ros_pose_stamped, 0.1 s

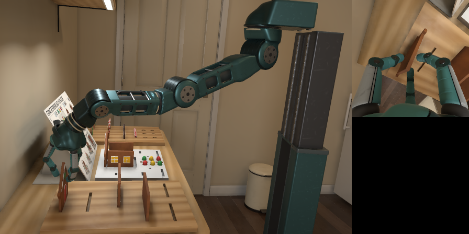R 672 289 116, 13 -12 -98, -97 -21 -10, 34, tips 0 -25 152, 22 12 153, -22 13 152. Base. Camera 350 1161 513, 1 -97 -22, -100 -3 7
pose: {position: {x: 0.6720, y: 0.2888, z: 0.1160}, orientation: {x: 0.774, y: -0.627, z: 0.087, w: 0.005}}
gripper: {position: 0.0339}
thumb: {thumb_x: 0.0000, thumb_y: -0.0253, thumb_z: 0.1525}
index: {index_x: 0.0215, index_y: 0.0124, index_z: 0.1526}
middle: {middle_x: -0.0221, middle_y: 0.0128, middle_z: 0.1522}
base: {forward: 0.0000, left: 0.0000, turn_left: 0.000}

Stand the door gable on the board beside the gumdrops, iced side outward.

pose: {position: {x: 0.6725, y: 0.2885, z: 0.1156}, orientation: {x: 0.774, y: -0.627, z: 0.087, w: 0.005}}
index: {index_x: 0.0217, index_y: 0.0124, index_z: 0.1525}
middle: {middle_x: -0.0221, middle_y: 0.0130, middle_z: 0.1521}
base: {forward: 0.0001, left: 0.0000, turn_left: 0.000}
